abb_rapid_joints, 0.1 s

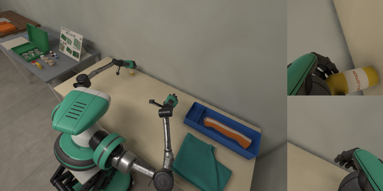R joints 96 85 -48 121 77 -55 42, 585 -280 1004, 40 27 -87, 91 1 42, 91, tips 15 -6 124, 21 100 126, 4 100 125, -13 100 122, -28 98 106. L joints 117 35 -93 47 101 -35 -73, 863 290 899, 69 34 -64, -45 89 0, 42, tips 16 -19 124, 21 -76 125, 4 -77 125, -12 -70 122, -28 -73 109. Torso joints 90. Base. Camera -26 -515 1761, 55 40 -74, 60 -80 1
T_ROB_R: MoveAbsJ [95.8,84.7,-48.1,120.6,77.4,-55.2,42.4], vmax, fine, tool0;
T_ROB_R: g_MoveTo 91.2;
T_ROB_R: Set_thumb [14.6,-6.4,124.4];
T_ROB_R: Set_index [21.2,99.5,125.6];
T_ROB_R: Set_middle [3.6,100.0,125.3];
T_ROB_R: Set_ring [-13.0,100.3,121.7];
T_ROB_R: Set_little [-27.5,98.2,105.6];
T_ROB_L: MoveAbsJ [117.0,34.8,-92.7,47.3,101.2,-35.3,-72.5], vmax, fine, tool0;
T_ROB_L: g_MoveTo 41.9;
T_ROB_L: Set_thumb [15.7,-19.2,123.9];
T_ROB_L: Set_index [21.2,-75.6,125.0];
T_ROB_L: Set_middle [3.7,-76.7,125.4];
T_ROB_L: Set_ring [-12.3,-70.2,121.6];
T_ROB_L: Set_little [-27.8,-72.7,109.1];
Set_torso [89.7];
Set_base [0.0,0.0,0.0];

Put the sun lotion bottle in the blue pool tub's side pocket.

T_ROB_R: MoveAbsJ [95.8,84.8,-48.1,120.7,77.4,-55.1,42.4], vmax, fine, tool0;
T_ROB_R: g_MoveTo 90.8;
T_ROB_R: Set_thumb [14.7,-6.0,124.5];
T_ROB_R: Set_index [21.1,99.4,125.6];
T_ROB_R: Set_middle [3.7,99.5,125.3];
T_ROB_R: Set_ring [-12.9,99.9,121.7];
T_ROB_R: Set_little [-27.9,99.6,105.3];
T_ROB_L: MoveAbsJ [118.2,35.0,-92.5,47.9,100.7,-36.5,-71.7], vmax, fine, tool0;
T_ROB_L: g_MoveTo 26.9;
T_ROB_L: Set_thumb [16.2,-35.3,120.6];
T_ROB_L: Set_index [21.0,-66.2,123.2];
T_ROB_L: Set_middle [3.9,-69.9,124.0];
T_ROB_L: Set_ring [-12.3,-70.1,121.7];
T_ROB_L: Set_little [-27.7,-72.5,109.1];
Set_base [0.0,0.2,0.0];
